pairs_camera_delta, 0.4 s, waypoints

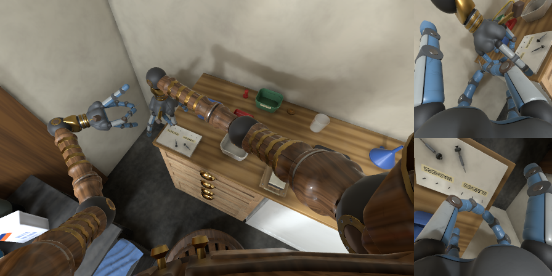R -198 -86 1037, 0 53 85, -67 -63 40, 1, tips 0 -10 163, 117 0 177, 0 11 163, -116 0 177. L -341 -134 918, 86 -33 39, 49 74 -45, 6, tips 0 13 178, 125 0 173, -1 -13 178, -115 0 177. Base. Head -13 58. Camera 910, 0 -52 -85

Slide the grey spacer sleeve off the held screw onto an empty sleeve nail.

R: position x=+1 y=+15 z=+25 rotation rx=+0.3 ry=+0.0 rz=+0.4 grip=-1 thumb thumb_x=+0 thumb_y=+4 thumb_z=-4 index index_x=+1 index_y=+0 index_z=-1 middle middle_x=+0 middle_y=-7 middle_z=-5 ring ring_x=+0 ring_y=+0 ring_z=+0 | L: position x=+2 y=+0 z=-1 rotation rx=+0.0 ry=+0.0 rz=+0.1 grip=-6 thumb thumb_x=+0 thumb_y=-13 thumb_z=-7 index index_x=+3 index_y=+0 index_z=-2 middle middle_x=+1 middle_y=+17 middle_z=-10 ring ring_x=+0 ring_y=+0 ring_z=+0 | base forward=+0 left=+0 turn_left=+0.0 | head pan=+0.1 tilt=+0.0
